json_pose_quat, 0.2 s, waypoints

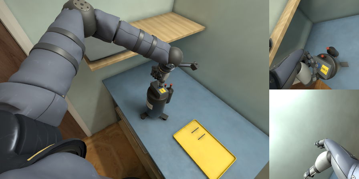R 428 -343 1633, 94 33 -6, 31 -93 -21, 96, tips 15 -12 123, 21 106 124, 4 106 125, -13 107 122, -28 104 102. L 567 162 1108, -23 3 -97, -87 -45 19, 7, tips 18 -31 107, 18 -63 108, 6 -43 74, -10 -40 66, -22 -39 60. Base. Head 31 50. Camera 116 39 1597, 55 33 -76, 51 -86 0
{"right": {"position": [0.428, -0.343, 1.633], "rotation": [0.184, -0.725, -0.046, -0.662], "gripper": 0.096, "thumb": [0.015, -0.012, 0.123], "index": [0.021, 0.106, 0.124], "middle": [0.004, 0.106, 0.125], "ring": [-0.013, 0.107, 0.122], "little": [-0.028, 0.104, 0.102]}, "left": {"position": [0.567, 0.162, 1.108], "rotation": [0.046, 0.845, -0.521, -0.107], "gripper": 0.007, "thumb": [0.018, -0.031, 0.107], "index": [0.018, -0.063, 0.108], "middle": [0.006, -0.043, 0.074], "ring": [-0.010, -0.040, 0.066], "little": [-0.022, -0.039, 0.060]}, "base": [0.000, 0.000, 0.000], "head": [0.539, 0.869]}

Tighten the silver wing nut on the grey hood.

{"right": {"position": [0.428, -0.342, 1.634]}, "left": {"position": [0.565, 0.162, 1.095], "rotation": [0.055, 0.890, -0.440, -0.106], "thumb": [0.017, -0.031, 0.107], "index": [0.017, -0.063, 0.108], "little": [-0.021, -0.039, 0.060]}, "head": [0.537, 0.869]}
